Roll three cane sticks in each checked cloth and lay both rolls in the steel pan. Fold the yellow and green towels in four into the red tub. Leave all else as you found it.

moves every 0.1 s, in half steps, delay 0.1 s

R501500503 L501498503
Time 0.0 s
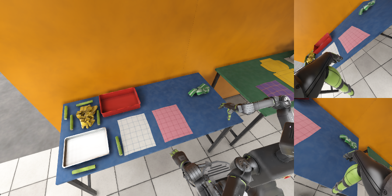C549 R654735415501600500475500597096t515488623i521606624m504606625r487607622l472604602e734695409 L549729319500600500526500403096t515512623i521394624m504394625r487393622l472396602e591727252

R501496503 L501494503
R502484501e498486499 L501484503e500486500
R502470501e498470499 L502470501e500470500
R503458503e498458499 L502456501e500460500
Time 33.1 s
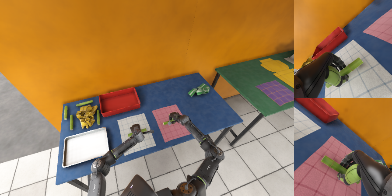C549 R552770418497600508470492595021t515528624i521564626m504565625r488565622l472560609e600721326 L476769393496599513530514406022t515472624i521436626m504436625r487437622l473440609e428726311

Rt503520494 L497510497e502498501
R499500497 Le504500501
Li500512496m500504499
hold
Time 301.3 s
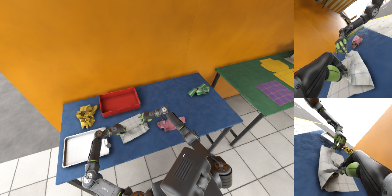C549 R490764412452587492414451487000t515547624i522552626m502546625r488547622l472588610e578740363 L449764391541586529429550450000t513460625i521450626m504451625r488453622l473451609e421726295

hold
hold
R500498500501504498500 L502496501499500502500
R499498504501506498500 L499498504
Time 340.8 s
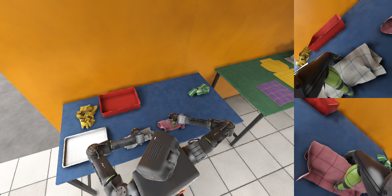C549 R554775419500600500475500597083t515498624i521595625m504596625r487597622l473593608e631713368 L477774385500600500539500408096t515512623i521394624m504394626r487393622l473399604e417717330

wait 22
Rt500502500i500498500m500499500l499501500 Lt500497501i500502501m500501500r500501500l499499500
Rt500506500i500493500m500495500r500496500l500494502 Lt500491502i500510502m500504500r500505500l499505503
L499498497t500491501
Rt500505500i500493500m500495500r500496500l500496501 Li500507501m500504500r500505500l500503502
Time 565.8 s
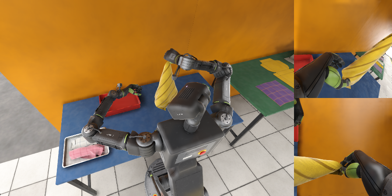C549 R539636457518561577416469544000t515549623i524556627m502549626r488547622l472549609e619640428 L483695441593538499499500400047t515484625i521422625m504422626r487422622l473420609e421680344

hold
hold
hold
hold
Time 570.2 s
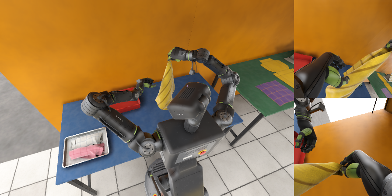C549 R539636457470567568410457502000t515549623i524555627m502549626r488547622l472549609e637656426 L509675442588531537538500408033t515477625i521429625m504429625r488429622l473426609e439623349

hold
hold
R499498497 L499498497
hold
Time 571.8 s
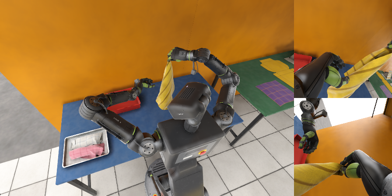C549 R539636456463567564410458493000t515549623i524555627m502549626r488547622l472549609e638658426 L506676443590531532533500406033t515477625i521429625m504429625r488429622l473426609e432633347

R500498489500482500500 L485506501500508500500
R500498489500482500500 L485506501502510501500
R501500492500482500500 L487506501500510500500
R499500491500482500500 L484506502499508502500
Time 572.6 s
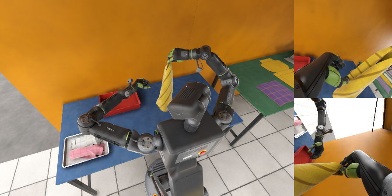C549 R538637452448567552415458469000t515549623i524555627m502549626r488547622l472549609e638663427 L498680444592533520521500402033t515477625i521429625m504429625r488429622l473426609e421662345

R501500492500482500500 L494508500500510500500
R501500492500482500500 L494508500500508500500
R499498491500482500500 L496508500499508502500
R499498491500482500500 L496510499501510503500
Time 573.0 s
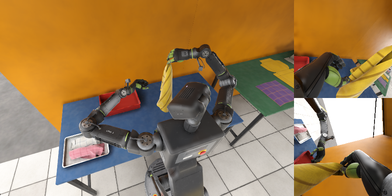C549 R537637451442567546419458459000t515549623i524555627m502549626r488547622l472549609e636665428 L496682444593533514515500401033t515477625i521429625m504429625r488429622l473426609e421669345

R500500489500482500500 L498510499502510501500
R501500492500484500500e490500505 L500510500500508500500
R501500492500482500500 L500510500500508500500
R502498490500482500500 L501512498500510500500
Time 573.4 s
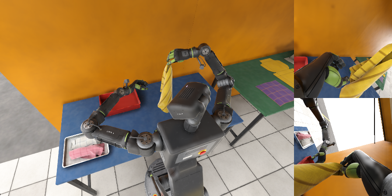C549 R537637449436567538425458449000t515549623i524555627m502549626r488547622l472549609e634666429 L495685444594534508508500400033t515477625i521429625m504429625r488429622l473426609e422673347

R500498489500482500500 L503512497500510500500
R499500491500482500500 L503514499500508500500
R499500491500482500500 L501516498500508500500
R499500491500482500500 L501514496500508500500
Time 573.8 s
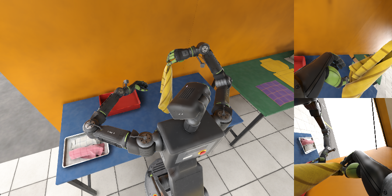C549 R536638447432567528433458439000t515549623i523555627m501550627r488547622l472549609e631667430 L495688444594534501501500400033t515477625i521429625m504429625r488429622l473426609e423677349

R499500491500482500500 L502516494500510500500
R499500491500482500500 L501516496500510500500
R499500491500482500500 L503516497500508500500
R499500491500484500500 L504516495500508500500
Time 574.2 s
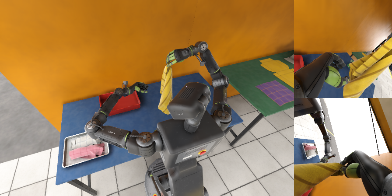C549 R536638445428567519442458430000t514549623i523554627m501550627r488547622l472549609e626668432 L495692443594534494494500400033t515477625i521429625m504429625r488429622l473426609e424681350

R500500494500486500500 L502514494500508500500
R500500494501486498500 L502512494500506500500
R500498494501490498500 L502508494500504500500
R500498494500494500500 L501506496500504500500
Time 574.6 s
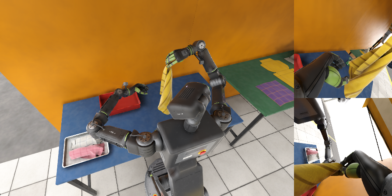C549 R535638444427568511450458424000t514549623i523554626m501550627r488547622l472549609e622669433 L496696442594534489489500401033t515477625i521429625m504429625r488429622l473426609e424684352

hold
R503498497500498500500
hold
hold
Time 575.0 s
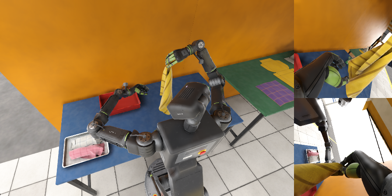C549 R535638444427568508452458423000t514549623i523554626m501550627r488547622l472549609e621669434 L496697442593534487487500401033t515477625i521429625m504429625r488429622l473426609e425684352

R501498498
hold
hold
hold
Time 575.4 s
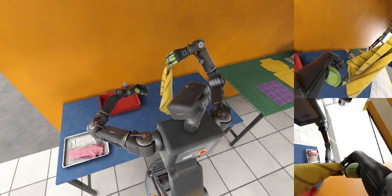C549 R535638444427568508452458423000t514549623i523554626m501550627r488547622l472549609e621669434 L496697442593534487487500401033t515477625i521429625m504429625r488429622l473426609e425684352

hold
hold
hold
hold
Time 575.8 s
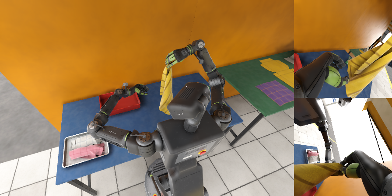C549 R535638444427568508452458423000t514549623i523554626m501550627r488547622l472549609e621669434 L496697442593534488487500401033t515477625i521429625m504429625r488429622l473426609e425684352

hold
hold
hold
hold
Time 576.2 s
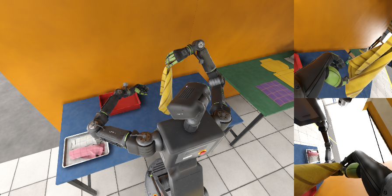C549 R535638444427568508452458423000t514549623i523554626m501550627r488547622l472549609e621669434 L496697442593534488487500401033t515477625i521429625m504429625r488429622l473426609e425684352

hold
L507498503500502500500t500499500r500503500l500503500
L515498510501506498500t500493499i500502500m500501500
L523498518501508498500t500498500i500503500m500503500e521524534
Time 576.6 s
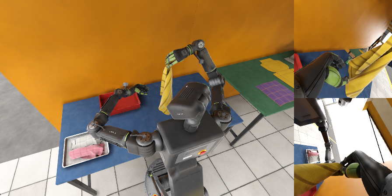C549 R535638444427568508452458423000t514549623i523554626m501550627r488547622l472549609e621669434 L496697443593534486486500401033t515477625i521429625m504429625r488430622l473428609e426685354

L529500520499512497500t500493499m500502500e526524542
L533500519500514496500t500502500m500502500
L535500516500514496500
L536500512500514496500
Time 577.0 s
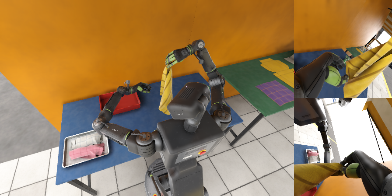C549 R535638444427568508452458423000t514549623i523554626m501550627r488547622l472549609e621669434 L503697447593531478476500403026t515472624i521432625m504431625r488431622l473429609e432689363

L535500509500514496500e535524542
L536502507499514497500
L535506503497512497500
L534506494500508496500
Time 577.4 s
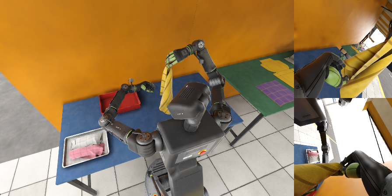C549 R535638444427568508452458423000t514549623i523554626m501550627r488547622l472549609e621668434 L510698449590528467466500406028t515475624i521432625m504432625r488431622l473429609e438693370

L533506487500506496500
L528506483499506497500
L522504483
L515504484500504500500
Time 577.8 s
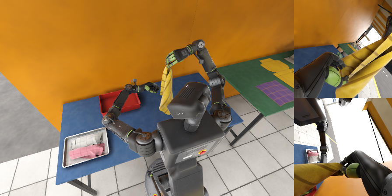C549 R535638444427568508452458423000t514549623i523554626m501550627r488547622l472549609e621669434 L516699447589525463462500408028t515475624i521432625m504432625r488431622l473429609e440695371

L511502489
L507500494
hold
hold
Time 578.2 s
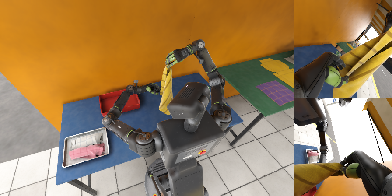C549 R535638444427568508452458423000t514549623i523554626m501550627r488547622l472549609e621669434 L519700445589525461460500408028t515475624i521432625m504432625r488431622l473429609e440696371

hold
hold
hold
L509502493499500497500
L518506486
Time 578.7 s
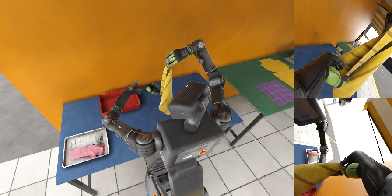C549 R535638444427568508452458423000t514549623i523554626m501550627r488547622l472549609e621669434 L519701445589524461460500408028t515475624i521432625m504432625r488431622l473429609e440696371

L524506483
L523506485
L523508485
L520506486
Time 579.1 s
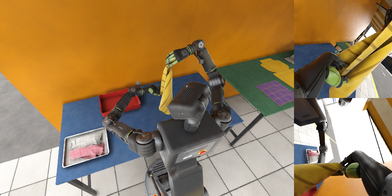C549 R535638444427568508452458423000t514549623i523554626m501550627r488547622l472549609e621669434 L524703442589524461460500408028t515475624i521432625m504432625r488431622l473429609e440698370

L513502490
hold
Li500499500r500503500l500503500
Lt500495499i500501500m500501500r500505500l500505500
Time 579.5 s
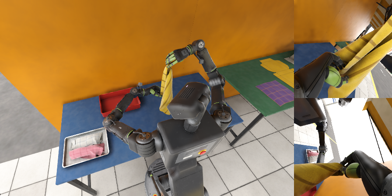C549 R535638444427568508452458423000t514549623i523554626m501550627r488547622l472549609e621669434 L526703441589524461460500408028t515475624i521432625m504432625r488431622l473429609e440699370

Lt501491498i500504499m500502499
Lr500499500l500499500
Lt500499501i500503500m500504500r500506500l500505500
Lt499502502i500501501
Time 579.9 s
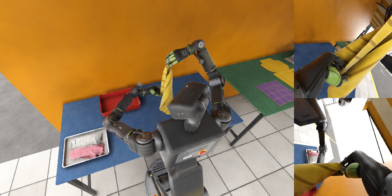C549 R535638444427568508452458423000t514549623i523554626m501550627r488547622l472549609e621669434 L526703441589524461460500408018t516467623i521435624m504434624r487435622l472433609e440699370

Lt499501502i500501501
Lt500497501i500503501m500504501r500506499l500506500
Lt500495500i500504500m500504500r500506500l500506500
Lt500494500i500505500m500505500l500506500
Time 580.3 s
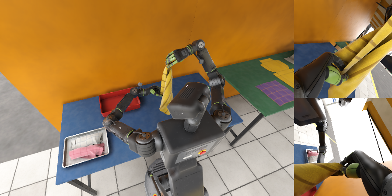C549 R535638444427568508452458423000t514549623i523554626m501550627r488547622l472549609e621669434 L526703441589524461460500408014t515467625i521438626m504439626r487444622l472441610e440699370

Lt500494500i500506500m500505500r500505500l500506500
Lt500495500i500505500m500505500r500506500l500506500
Lt500495500i500506500m500505500r500506500l500506500
Lt500494500i500506500m500505500
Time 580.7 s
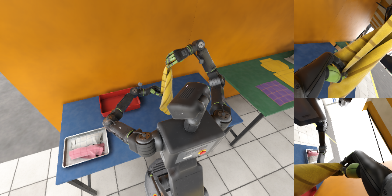C549 R535638444427568508452458423000t514549623i523554626m501550627r488547622l472549609e621669434 L526703441589524461460500408002t515461625i521444626m504445625r487451622l472449610e440699370

Lt500494500i500506500m500505500
Lt500493500i500507499m500505500
Lt500492499i500508498m500506500
Lt500491497m500503499
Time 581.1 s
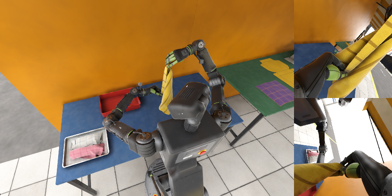C549 R535638444427568508452458423000t514549623i523554626m501550627r488547622l472549609e621669434 L526703441589524461460500408000t515461626i521446627m504448627r487453622l472451610e440699370

Lt502475491i498516494m500508496
Lt504462483i497522490m501511494
Lt505456478i497525488m501512493
hold
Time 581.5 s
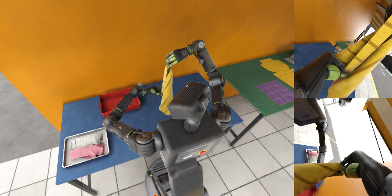C549 R535638444427568508452458423000t514549623i523554626m501550627r488547622l472549609e621669434 L526703441589524461460500408000t515460626i521447626m505450626r487453622l472451610e440699370

Lt505458479
hold
hold
hold
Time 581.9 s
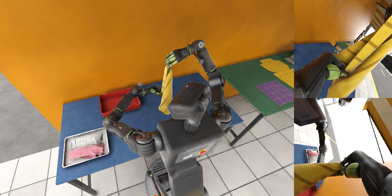C549 R535638444427568508452458423000t514549623i523554626m501550627r488547622l472549609e621669434 L526703441589524461460500408000t515459626i522447626m508449626r487453622l472451610e440699370

hold
hold
hold
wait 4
R501500498497502501500 L490498503503498503500
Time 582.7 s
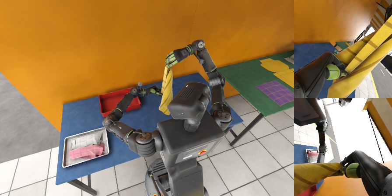C549 R535638444427568508452458423000t514549623i523554626m501550627r488547622l472549609e621669434 L526703441589524461460500408000t515459626i522447626m508449626r487453622l472451610e440699370

R501502503494504500500 L477496508506496507500
R503504508491506501500 L464492514508494512500e489476500
R505506508489508502500 L457488517509494514500e487470499
R505506508487508501500 L456486519509494514500e487468499
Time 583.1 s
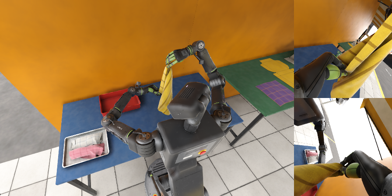C549 R536640445427567507450454427000t514549623i523554626m501550627r488547622l472549609e622670433 L520702444588531465463502407000t515459626i522447626m508449626r487453622l472451610e439696370

R505508510487508501500 L456486519511492517500e489474500
R505508510487508501500 L456482519511492517500e490474498
R505506510487510499500 L456478519511492517500
R505506510489510500500 L456476519512492518500
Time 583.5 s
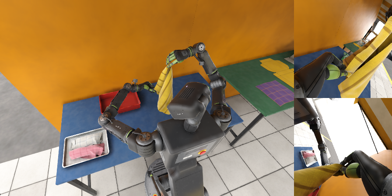C549 R537642448427568505445445437000t514549623i523555627m501550627r488547622l472549609e625673432 L509699450585546474469505405000t515459626i522447626m508450626r487453622l472451610e435688369

R503508510489508502500 L459476518512492518500
R505508508487508501500e512506496 L462474520511492517500
R505508510487510501500 L462472520511492517500
R505506510487510501500 L462470520511492517500m497511494
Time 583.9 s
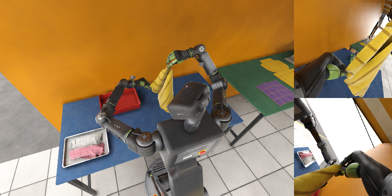C549 R538644451426568504442440445000t514549623i523555627m501549627r488547622l472549609e628674432 L501695454580557482473509404000t515459626i522447626m508450626r487453622l472451610e434683368

R505506508487508501500 L462466520512492518500
R505508508487508501500 L465466519512492518500
R505508510487508501500 L467464517512492518500
R505508510489508502500 L469462518512492518500e500460504
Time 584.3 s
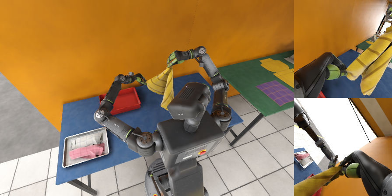C549 R538646454426567502439434456000t514549623i523555627m501549627r488547622l472549609e631677430 L492688460572569494478514404000t515459626i522448626m506450626r487453622l472451610e433676368

R505508510489510502500 L471460519512490518500e503462503
R505506510487510501500 L473458520512490518500e504468506
R505508508487508501500 L476460517512492520500e505470504
R505506510487508501500 L476456517512492520500
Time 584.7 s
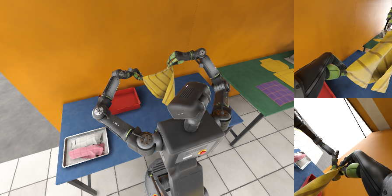C549 R539648456425566500438430466000t514549623i524555627m502549627r488547622l472549609e633678429 L486681464563577504482519404000t514458626i522448626m506450626r487453622l472451610e433669369

R505506510487508501500 L478454517512492518500
R505508510487510501500 L481454516512492518500
R505508508487510499500 L483452515512490518500
R505506508489508500500 L486450514512490518500
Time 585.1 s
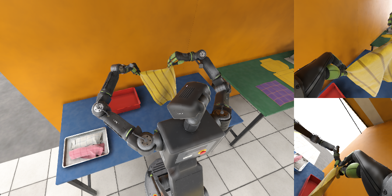C549 R540650459425566499436426479000t515549623i524555627m502549627r488547622l472549609e635680428 L480671470550585516485526405000t514458626i522448626m506450626r487453622l472451610e434661370

R505506510489508502500 L490450515512492520500
R505508510487510501500 L492450514512492520500
R505508510487510501500 L494450515512492518500e516460504
R503506508489508502500 L496454511511492515500e515466506
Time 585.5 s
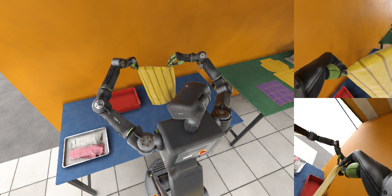C549 R541652462424565498436424489000t515549623i524555627m502549627r488547622l472549609e637681427 L478662473538589525487532406000t514458626i522448626m506450626r487453622l472451610e436655371

R502504505491506501500 L497460507509492514500e514476508
R501502503494504500500 L499470504509494510500e510484508
R501502503496504500500 L499480502506498507500e509486505
L500488500e507492505
